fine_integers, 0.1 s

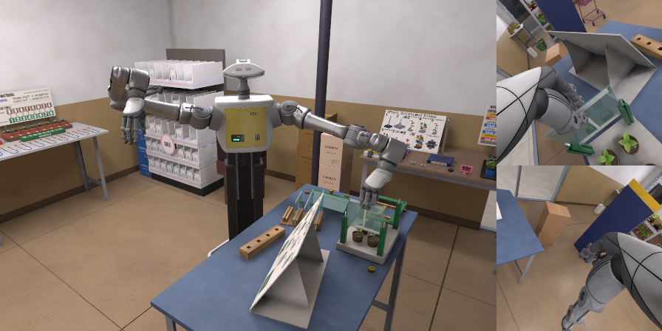R 520 -455 482, 0 0 -100, 98 -20 0, 104, tips 9 -10 133, 25 112 135, 6 113 135, -11 113 131. L 737 405 229, -6 -5 -100, -64 77 0, 0, tips 18 -46 133, 23 -60 134, 4 -58 131, -11 -44 71. Base. Camera 1819 -141 851, -93 8 -37, 10 100 -2
52045,-45473,48191,-24279,-19897,-25,10370,876,-999,13307,2487,11226,13491,649,11269,13534,-1137,11309,13134,73746,40512,22853,10395,-28892,358,0,1794,-4608,13264,2338,-6030,13362,426,-5769,13143,-1074,-4387,7140,0,0,0

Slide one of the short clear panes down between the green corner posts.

52068,-45473,48184,-24272,-19895,-33,10370,877,-993,13308,2491,11221,13493,655,11266,13535,-1140,11305,13136,73778,40524,19171,10411,-28897,350,0,2372,-7296,11902,2196,-4628,12734,522,-4643,12468,-1074,-4387,7163,0,3,2
